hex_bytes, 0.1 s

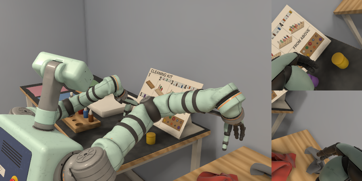R 310 429 766, 0 100 0, 70 0 72, 81, tips 13 -10 103, 18 89 104, 3 90 105. L -15 531 1180, -1 100 0, -87 -1 -50, 67, tips 12 1 105, 18 -79 105, 3 -79 106. Base. Camera 1461, 0 32 95, 100 0 0

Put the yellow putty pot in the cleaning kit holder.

80080080080080080000080080080080080080080080080088773F8467FB7FF843299800800800800800800800800800800800800
